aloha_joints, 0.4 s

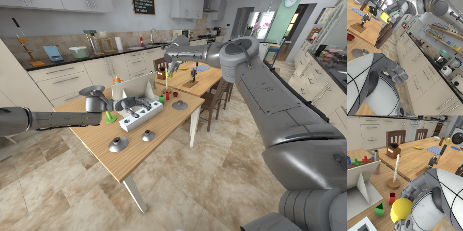R joints 103 41 -104 52 93 -48 76, 928 -229 1087, 18 32 -93, 87 -50 -1, 39, tips 14 22 134, 26 77 135, 7 78 135, -11 46 60. L joints 88 45 -112 77 29 54 136, 645 -12 1014, -68 -69 -25, -71 70 -1, 72, tips 11 -7 134, 25 -95 136, 7 -94 135, -11 -95 131. Torso joints 647. Base. Head -17 38. Camera 140 -25 1358, 75 -22 -62, -28 -96 0
[1.543, 0.789, -1.950, 1.349, 0.501, 0.948, 2.373, 0.69, 0.011, -0.007, 0.134, 0.025, -0.095, 0.136, 0.007, -0.094, 0.135, -0.011, -0.095, 0.131, 1.805, 0.708, -1.813, 0.911, 1.627, -0.846, 1.323, 0.38, 0.014, 0.022, 0.134, 0.026, 0.077, 0.135, 0.007, 0.078, 0.135, -0.011, 0.046, 0.060, 0.647, 0.000, 0.000, 0.000, -0.289, 0.663]

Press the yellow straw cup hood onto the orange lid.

[1.543, 0.788, -1.950, 1.349, 0.501, 0.947, 2.373, 0.69, 0.011, -0.006, 0.134, 0.025, -0.095, 0.136, 0.007, -0.095, 0.136, -0.011, -0.095, 0.131, 1.804, 0.708, -1.812, 0.910, 1.628, -0.846, 1.321, 0.24, 0.016, 0.053, 0.125, 0.024, 0.061, 0.131, 0.007, 0.062, 0.130, -0.011, 0.046, 0.060, 0.647, -0.023, 0.106, -0.068, -0.287, 0.664]
